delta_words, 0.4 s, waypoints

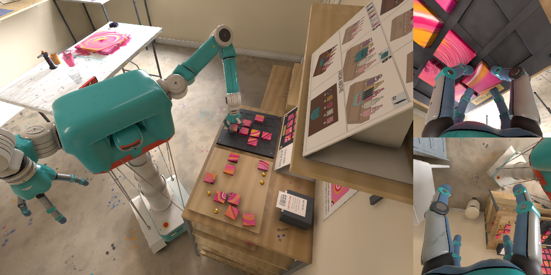R -422 513 237, 1 100 1, 83 -1 56, 126, tips 0 -73 123, 72 0 123, 0 72 123, -72 0 123. L 118 893 825, 6 100 4, -34 6 -94, 45, tips 0 29 123, 29 0 123, 0 -30 123, -29 0 123. Base. Camera 1781, -3 76 64, 100 4 0

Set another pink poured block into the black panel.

R right 0 L left 2 down 6 near 1 tipnear 1 tipleft 1 close 15t500490497i487500496m500514496r513500496
